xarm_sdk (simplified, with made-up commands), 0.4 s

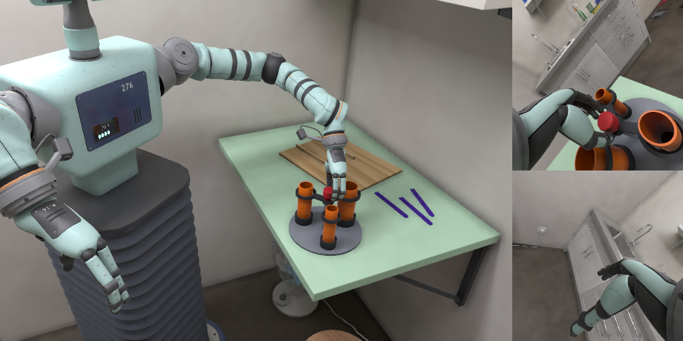R 444 -342 358, 0 0 -100, 100 0 0, 81, tips 13 -10 103, 18 89 104, 3 90 105. L 499 288 132, -1 0 -100, -71 71 1, 34, tips 11 -16 104, 20 -64 106, 6 -61 105. Base. Camera 790 -504 721, -47 70 -54, 84 55 -1
right.set_servo_cartesian([443.5, -342.1, 358.5, -179.9, -0.1, 90.0])
right.set_gripper_position(850)
right.move_thumb(12.6, -10.3, 103.3)
right.move_index(17.8, 89.0, 104.3)
right.move_middle(3.4, 89.6, 105.3)
left.set_servo_cartesian([498.9, 288.3, 131.6, 179.6, -0.7, -135.1])
left.set_gripper_position(358)
left.move_thumb(11.5, -16.0, 104.2)
left.move_index(20.2, -63.6, 105.5)
left.move_middle(5.9, -61.5, 104.5)
base.move(0.0, 0.0, 0.0)

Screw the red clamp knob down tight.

right.set_servo_cartesian([443.8, -342.3, 358.2, -179.9, -0.1, 90.0])
left.set_servo_cartesian([499.3, 287.1, 131.5, 179.5, -1.1, -90.4])
left.set_gripper_position(370)
left.move_thumb(13.0, -15.6, 104.5)
left.move_index(20.2, -64.0, 105.5)
left.move_middle(5.8, -62.3, 104.7)
